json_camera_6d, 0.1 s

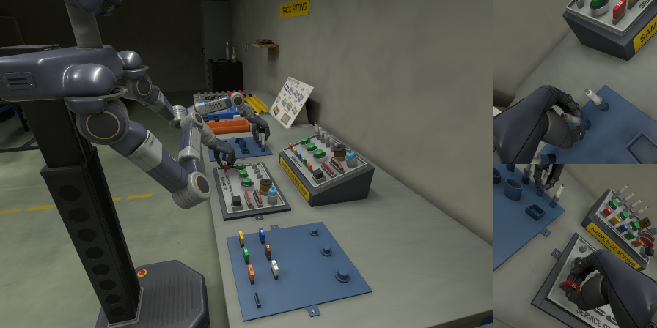R -90 6 1078, 3 88 47, 97 -15 21, 9, tips 15 34 124, 23 58 125, 5 57 126, -10 43 56, -22 42 51. L 73 -123 1306, 2 88 47, -100 1 2, 16, tips 15 -30 124, 24 -61 125, 6 -61 125, -10 -41 67, -22 -39 60. Base. Camera 544, -1 -88 -47
{"right": {"position": [-0.090, 0.006, 1.078], "rotation": [-0.252, -0.446, 0.859, 0.967, -0.147, 0.207], "gripper": 0.009, "thumb": [0.015, 0.034, 0.124], "index": [0.023, 0.058, 0.125], "middle": [0.005, 0.057, 0.126], "ring": [-0.010, 0.043, 0.056], "little": [-0.022, 0.042, 0.051]}, "left": {"position": [0.073, -0.123, 1.306], "rotation": [-0.011, 0.472, -0.882, -1.000, 0.009, 0.018], "gripper": 0.016, "thumb": [0.015, -0.030, 0.124], "index": [0.024, -0.061, 0.125], "middle": [0.006, -0.061, 0.125], "ring": [-0.010, -0.041, 0.067], "little": [-0.022, -0.039, 0.060]}, "base": [0.000, 0.000, 0.000]}

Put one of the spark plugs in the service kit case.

{"right": {"position": [-0.090, 0.004, 1.077], "rotation": [-0.252, -0.446, 0.859, 0.967, -0.147, 0.207], "gripper": 0.020, "thumb": [0.015, 0.029, 0.124], "index": [0.023, 0.064, 0.125], "middle": [0.005, 0.065, 0.126], "ring": [-0.010, 0.041, 0.059], "little": [-0.021, 0.040, 0.053]}, "left": {"position": [0.073, -0.124, 1.306], "rotation": [-0.011, 0.472, -0.882, -1.000, 0.010, 0.018], "gripper": 0.011, "thumb": [0.015, -0.032, 0.124], "index": [0.024, -0.059, 0.125], "middle": [0.006, -0.057, 0.125], "ring": [-0.010, -0.041, 0.067], "little": [-0.021, -0.039, 0.060]}, "base": [0.000, 0.000, 0.000]}
